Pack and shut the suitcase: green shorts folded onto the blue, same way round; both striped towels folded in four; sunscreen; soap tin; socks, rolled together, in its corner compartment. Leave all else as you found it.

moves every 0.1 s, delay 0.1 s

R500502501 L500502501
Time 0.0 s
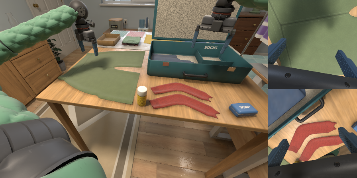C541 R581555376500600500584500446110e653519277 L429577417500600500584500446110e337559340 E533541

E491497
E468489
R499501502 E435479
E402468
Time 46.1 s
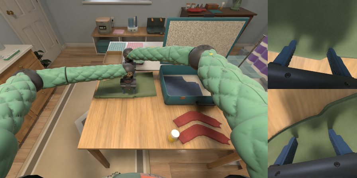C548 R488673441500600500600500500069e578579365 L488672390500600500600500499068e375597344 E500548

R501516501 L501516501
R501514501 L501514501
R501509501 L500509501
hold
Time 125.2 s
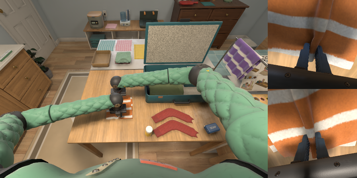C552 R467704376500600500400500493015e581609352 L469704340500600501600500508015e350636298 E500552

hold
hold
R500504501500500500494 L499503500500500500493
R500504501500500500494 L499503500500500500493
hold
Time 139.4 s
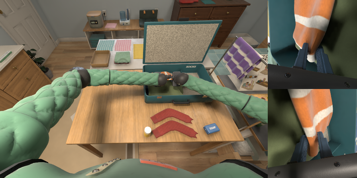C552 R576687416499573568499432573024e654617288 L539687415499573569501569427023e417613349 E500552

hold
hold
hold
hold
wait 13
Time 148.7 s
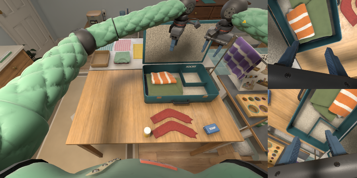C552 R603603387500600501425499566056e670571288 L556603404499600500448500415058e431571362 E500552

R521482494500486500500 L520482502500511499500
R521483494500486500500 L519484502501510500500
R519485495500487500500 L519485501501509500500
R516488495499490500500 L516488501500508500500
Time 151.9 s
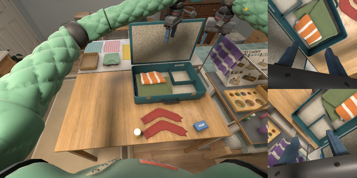C553 R594593388500600500406500534060e665569294 L545593406499600501435500424058e422565361 E500552

R464498502500498500500 L464499497500497499500 B504487487
R465498502500497500500 L464499497499497500500 B504487486
R465499502500497500500 L464499498499497500500 B504486485
R465500503500497500500 L464500498500497500500 B504485485
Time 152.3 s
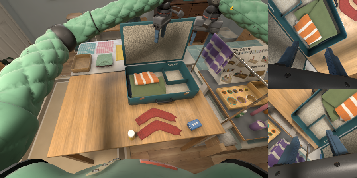C553 R581593389500600501405500530060e659571303 L530593405500600500439500421058e408567359 E500552

R465501505500497500500 L465501499500497500500e503498501 B505485485
R464501505500497500500e492505509 L464502499499497500500e501497501 B505485484
R461501504500497500500e492504509 L461501499499497500500 B505484483
R461500502500497501500 L460501497500497500500 B505484484
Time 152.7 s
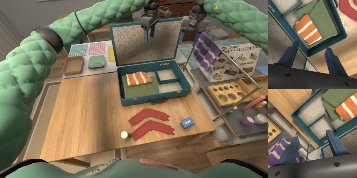C553 R566593392500600501403500526060e650572313 L515593405500600500443500418058e394568356 E500552

R461500501499496501500 L460500495500497500500 B505484484
R460500501500496500500 L460500495500497500500 B505484483
R460500501500497500500 L461500495500496500500 B505484483
R461500501500497500500 L461501495500496500500 B505484483
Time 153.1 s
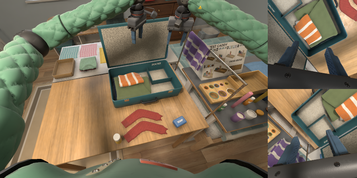C553 R549593392500600501402500521060e641574323 L498593403500600501447501415058e379569351 E500552

R462500501500497500500 L460501495499497500500 B505484483
R461501500500496500500 L460501494499497500500 B505484483
R460501499500496500500 L460501493500496500500 B505483483
R462500498500497500500 L461500493500497500500 B505484483
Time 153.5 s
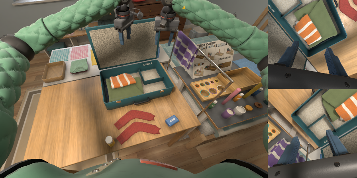C553 R533593393500600501401500515060e630575333 L482593401500600500452500412058e365571344 E500552

R462500498500497500500 L460500492500497500500e495495498 B505484483
R462501498500497500500 L461501492500497500500e496497498 B504484483
R462500497500497500500 L462500492500497500500e497500498 B504485484
R465499495500497501500 L465499490500497500500e499501499 B505486485
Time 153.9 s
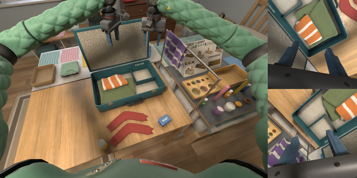C553 R518593392501600500401501511060e620575339 L466593397500600501456500410058e353570335 E500552

R469497492500497501500 L469496486500497500500e497500498 B505486485
R474495488501497501500 L474495483500497500500e497499498 B504486485
R477495486501497501500 L477493482500497501500e496500497 B504486485
R478495486501497501500 L478493482501497501500 B504486485
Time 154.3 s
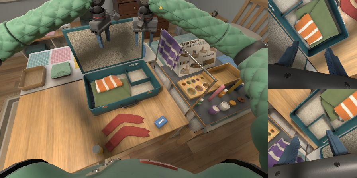C554 R510593385500600500400500506060e621575336 L457593388501600500460500408058e351568320 E500552

R476496489500497500500 L478495484501497501500 B504486486
R473498492500497500500 L475498487500498500500 B504487487
R470500496500498500500 L472500492499498500500 B503488488
R468502499500498500500 L470503496499497499500 B503490489
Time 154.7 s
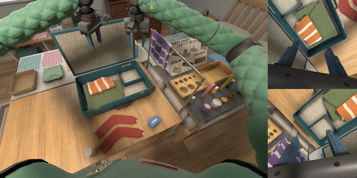C553 R498591383500600501400500502060e610574343 L445591384499600501464501407058e339567315 E500552

R468503500499498500500 L470505498 B503491490
R469503501499498499500 L470505499500498499500 B503491491
R475503501500498499500 L475503498500498500500 B503492492
R480501498 L481501495 B503493492
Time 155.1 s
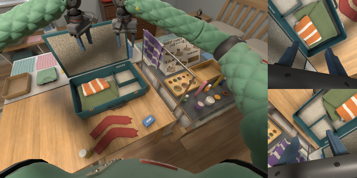C553 R485592385500600500400500499060e597574350 L433592384500600501467501406058e330568308 E500552

R486499495500499501500 L487500493500499500500 B502494493
R490498492 L491498490500498500500 B502494494
R493497491501499500500 L493496489 B502495495
R494497491 L494496490 B501495496
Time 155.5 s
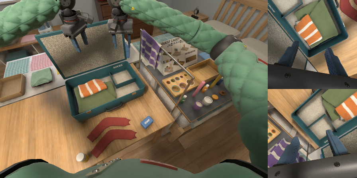C554 R482592381500600500400500497060e598574347 L429593379500600500469500405058e330567300 E500552

R494498493500499500500 L495497492 B500496496
R494499496 L496499495
R494500498 L496500499500499500500 B501499499
R492501500 L494502501
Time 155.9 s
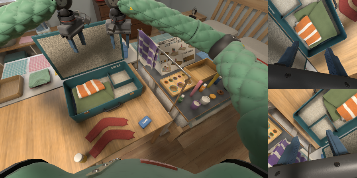C553 R480591380500600501400500496060e595574349 L427591378499600500469500405058e327566300 E500552

hold
hold
R495501502500500500500
hold
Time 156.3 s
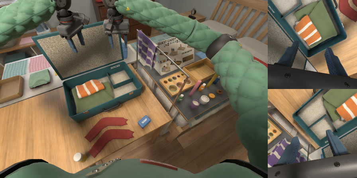C553 R477592382500600500400500496060e591574351 L425592380499600500470500405058e326567300 E500552

hold
hold
R502499495
hold
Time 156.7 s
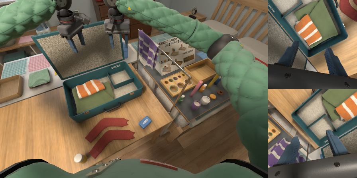C554 R479592381500600500400500496060e595574348 L426592378500600500470500405058e328567298 E500552

hold
R501500497 L499500496 E499497
L498502498 E493481
E485458
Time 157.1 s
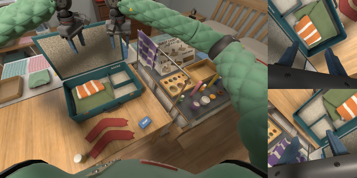C553 R480592380500600501400500496060e595574349 L426592377499600500470500405058e327567298 E500552

E480444
E482450
hold
hold
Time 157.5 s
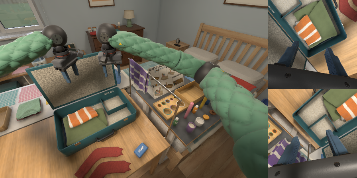C541 R467598377500600500401500488060e583580355 L414598371499600500477500403058e321572284 E496540

hold
hold
hold
L501498497
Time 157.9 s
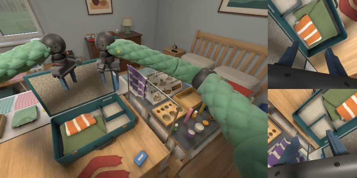C540 R466599376500600500401500487060e584580354 L413599369499600500478500402058e322573281 E495538

hold
R502499499500499500500e501499500 L504499502500502500500e515503523
R508499504500498500500e510488500 L511499511500504500500e520495532
R513499509500497500500e516480499 L518499519500506500500e526495540
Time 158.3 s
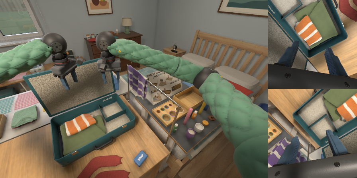C539 R468598377500600500401500486060e585579354 L415598370499600500476500403058e322572282 E495538

R516499511500496500500e517478499 L521499523500508500500e531501543
R516498511500495500500e516477498 L522499524500508500500e533504544
R515498511500495500500e516482497 L522500524500508499500
R516498511500495500500e513486497 L522499526501509499500
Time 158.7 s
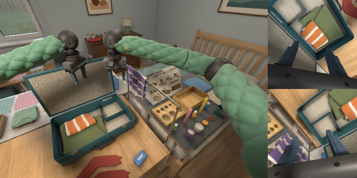C539 R474598382500600500402500480060e593567353 L424598381499600500465499406058e328569293 E495538

R517499512500495500500 L524499527501509500500
R518499512500495500500 L526499527500509500500
R518498512500494500500 L528499528500510499500
R519499513500494500500 L530500530501511499500
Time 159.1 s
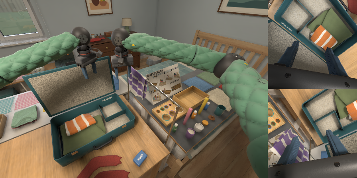C539 R483597388500600500404500472060e601561351 L435597393499600499452499412058e339569306 E495538

R519500513500494500500 L530500530501511500500
R519500512500494500500 L530499530501510500500
R518499512500494500500 L530499531501510499500e554499540
R518499512500494499500 L531499531501510499500e555497538
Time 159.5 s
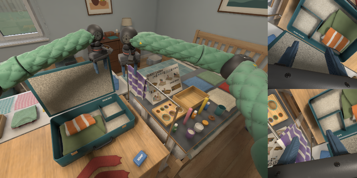C540 R492597394499600500407500463060e608561348 L448597407500600500439499421058e352568318 E495538

R517500512500495499500 L530500530501509500500
R516500513500495500500 L530500532501509500500
R516500514500496500500 L531500534501508500500
R515501514500497500500 L531502534500507500500
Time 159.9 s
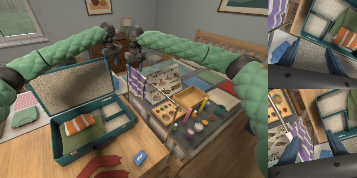C539 R500597401500600500410500456060e612561347 L462597422499600500428500431058e367566330 E495538

R513502513500496500500 L531503533500507499500
R512502513501496500500 L529502531501507499500
R512502512501497500500 L527502529501506500500
R511502511500497500500 L525503526501506500500
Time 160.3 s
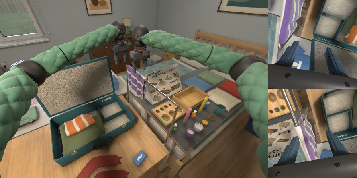C539 R506598407500600500413500451060e615561345 L475598437500600499421499439058e386564338 E495538

R510502510500497500500 L523503523501506499500e571494519
R508504509500497500500 L522505519501506499500
R506508508 L521506515501505500500
R505514507500499499500 L519513510501503500500
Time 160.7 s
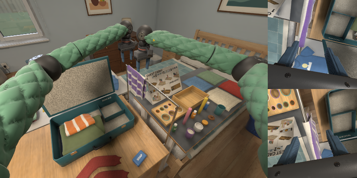C539 R511599412499600500415499447060e616561344 L485600447500600499416499446058e401560344 E495538

R504521507 L520520506501503499500
R501519505 L516519501
R499510502 L512509497
hold
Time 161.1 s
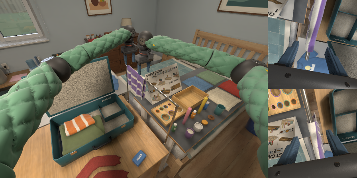C539 R513607416500600500415500447060e616565344 L488607453500600499416499446058e409563346 E495538

hold
hold
hold
hold
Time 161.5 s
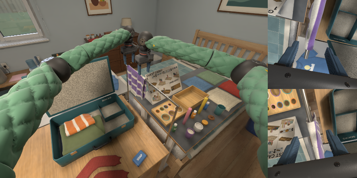C539 R514607416500600500415500447060e617565343 L488608453500600499416500445058e410563345 E495538

R501500498
L515496489
R499499497
L514496489501505500500
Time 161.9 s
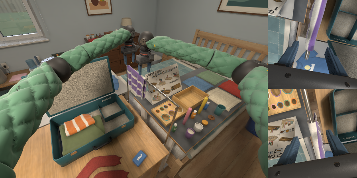C540 R514607415500600500415500447060e618565343 L488607453500600499416499445058e410563345 E495538

R497499499 L514497489
R497501500500500500497 L514498489
R496506500 L514504490501504499500
R496512500 L514509491501504499494
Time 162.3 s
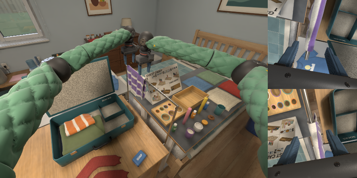C539 R514608416500600500415500447060e617565344 L488608453499600500416499446058e409563346 E495538

R496516500500500500495 L513513492
R496517500500499500492 L512514492501504499490
R496517500 L512515491
R496516499500500500497 L512515491501504500497
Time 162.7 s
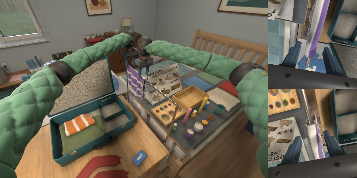C539 R513615416500600500416500446049e616568343 L489615453500600500415500447048e410567345 E495538

R496515499 L513512490
R496513499 L514509490
R497507499 L514504490
L514499490501504499500
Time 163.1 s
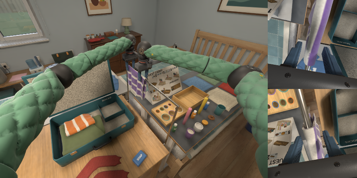C540 R512621416500600500416500446046e616571343 L489621453500600500415500447045e411571345 E495538

hold
L514496489
hold
hold
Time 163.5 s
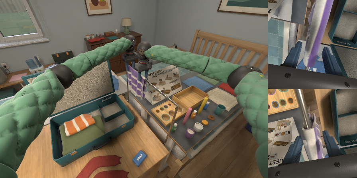C539 R512621416500600500416500446046e616571343 L489621452500600500415500447045e410571345 E495538

R497500499
R496500500
hold
hold
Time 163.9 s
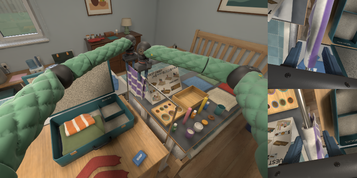C539 R512621417500600500416500446046e615572344 L489621452500600500415500447045e410571345 E495538

R498500498
hold
R499500498500500500497 L513496491501504499497
hold
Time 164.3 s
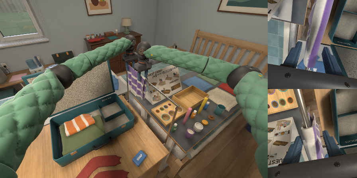C539 R512621417500600500416500446046e616572343 L489621452500600500415500447045e410571345 E495538

L514496490501503500497
R498499498500500500497
L513496490501504499497
R498499499500500500497
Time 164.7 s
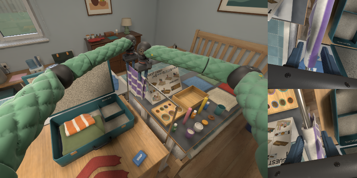C539 R512621416500600500416500446040e616572343 L490621452500600500415500447037e410571345 E495538

R497500499 L513497491501504499497
R497500499500500500497
hold
R498500499500500500497 L512497491501503500497
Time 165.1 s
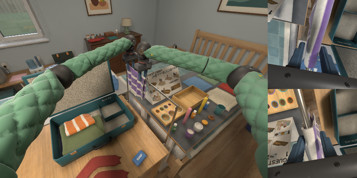C539 R512621417500600500416500446034e616572344 L490621452500600501415501448034e410571345 E495538

hold
R498499498500500500497 L512496491501504499497
hold
R498499498501500500497 L512497491500503499497
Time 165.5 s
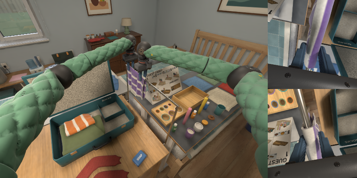C539 R512621417500600500416500446028e616572343 L490621452500600501415501448028e410571345 E495538

hold
L513496491501504500497
R498500499
hold
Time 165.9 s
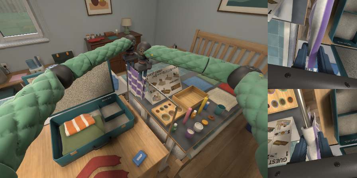C539 R512621417500600501416500446025e616572343 L490621452500600501415500448022e410571345 E495538

R498500499499500500497 L513497490501503499497
hold
R497500498500500500497 L513497491501504499497
Le545498506
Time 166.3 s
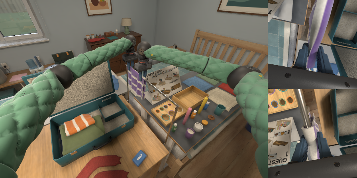C539 R512621417500600500416500446019e616572343 L490621452500600501415500447018e410571345 E495538

R498500498500500500497
hold
R497500498500500500497
L513496491501503499497
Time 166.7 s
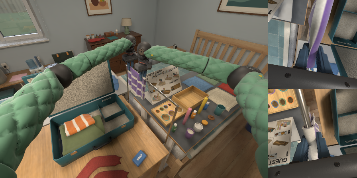C539 R512622417500600500416500446017e616572343 L490622452500600501415500448018e409570345 E495538

hold
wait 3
R497498498 L513495491
R497497498 L513493491
R497496498 L513492491
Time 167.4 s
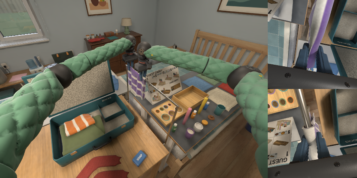C539 R512621417500600500416500446017e616572343 L490622452500600501415500447018e409570345 E495538

R497495498 L513492491
R497494497 L514491491
R497494497 L514491490
R497494498 L514491489
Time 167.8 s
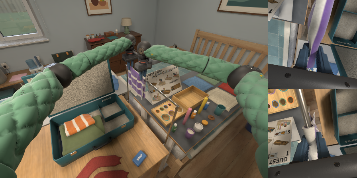C540 R512620416500600500416500446018e616571343 L489620452500600501415500447018e409570344 E495538

R497494498 L515492489
R497494498 L515491489
R497494497 L515491489
R497495497 L515491489
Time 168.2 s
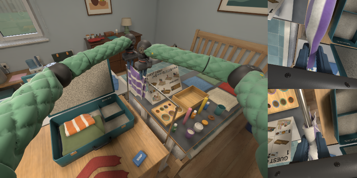C540 R512619416500600500416500446018e616570343 L489619452500600501415501447018e409569344 E495538

R497495498 L515493489
R497496498 L515493489
R497497498500500500497 L514494490500505500497
R497498499 L513494490
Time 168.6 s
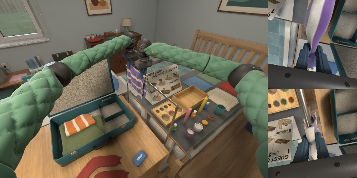C539 R512617417500600500416500446016e616570343 L490617452500600501415501447016e409568345 E495538

R497497499 L513495491501504499497
R497497499500500500497 L512495492
R497497499 L511495491501503499497
R498497499 L510494491
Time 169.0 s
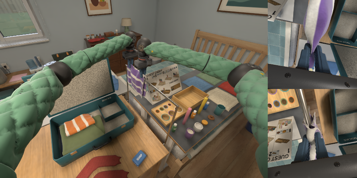C539 R512616417500600501416500446013e615569344 L490616452500600501415501448012e409568345 E495538

R498496498 L510494492500503500497
R498496498 L511494492
R499496498 L513494491
R499496498500500500497 L512494490
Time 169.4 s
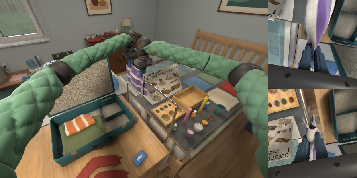C539 R512614417500600501416500446013e616569344 L490614452500600500415500447008e410567345 E495538

R499496498 L512494490
hold
hold
R497500499
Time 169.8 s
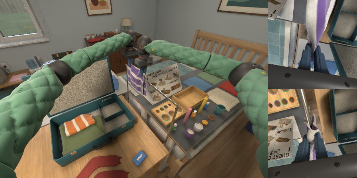C539 R512613416500600501416500446012e616568343 L490613452500600500415500447008e410567345 E495538

hold
L512497491
hold
hold
